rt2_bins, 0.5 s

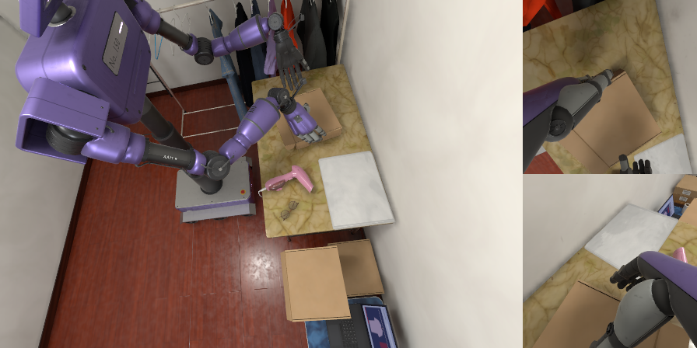R 872 15 925, 38 50 -78, 34 -86 -39, 168, tips 26 -19 216, 37 182 218, 7 183 219, -22 184 213, -49 181 180. L 847 261 1021, 30 -89 -34, 0 -35 94, 53, tips 101 -180 131, 47 -250 171, 8 -267 180, -30 -252 173, -69 -214 151. Camera 677 -836 2111, -11 42 -90, 98 -9 -16

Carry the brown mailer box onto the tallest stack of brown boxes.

0 128 128 106 128 128 128 0 128 128 128 128 128 128 128 128 128 128 128 128 128 128 128 128 126 106 128 128 128 176 127 127 127 128 128 128 128 128 128 128 128 128 128 128 128
